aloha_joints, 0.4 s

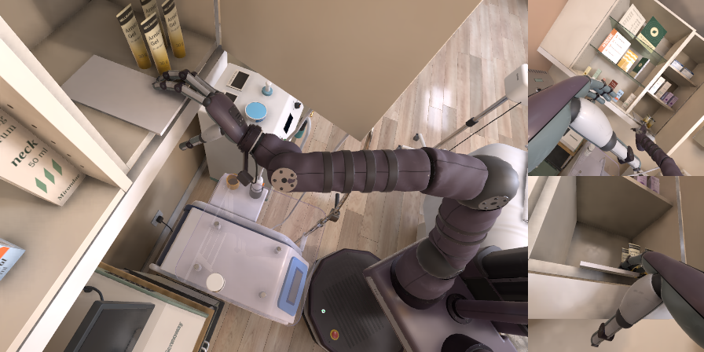R joints 8 10 -20 84 28 -35 -18, 622 -704 1313, 77 -53 -35, 1 -53 85, 114, tips 15 -24 137, 21 109 141, 5 114 139, -13 113 136, -28 114 116. L joints -54 -35 -9 106 12 33 46, 338 76 1516, -2 -99 -11, -96 5 -26, 114, tips 15 24 137, 21 -109 141, 4 -109 141, -13 -110 136, -28 -111 118. Torso joints 495. Camera 629 -352 1745, -27 -34 -90, -91 41 11
[-0.943, -0.612, -0.151, 1.847, 0.215, 0.571, 0.795, 1.00, 0.015, 0.024, 0.137, 0.021, -0.109, 0.141, 0.004, -0.109, 0.141, -0.013, -0.110, 0.136, -0.028, -0.111, 0.118, 0.147, 0.181, -0.354, 1.463, 0.493, -0.617, -0.318, 1.00, 0.015, -0.024, 0.137, 0.021, 0.109, 0.141, 0.005, 0.114, 0.139, -0.013, 0.113, 0.136, -0.028, 0.114, 0.116, 0.495]

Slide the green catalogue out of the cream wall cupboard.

[-0.943, -0.611, -0.151, 1.845, 0.215, 0.572, 0.796, 1.00, 0.015, 0.024, 0.137, 0.021, -0.109, 0.141, 0.004, -0.109, 0.141, -0.013, -0.110, 0.136, -0.028, -0.111, 0.118, 0.134, 0.177, -0.348, 1.495, 0.509, -0.640, -0.329, 0.95, 0.015, -0.024, 0.137, 0.021, 0.109, 0.141, 0.004, 0.106, 0.141, -0.012, 0.108, 0.136, -0.028, 0.110, 0.119, 0.494]
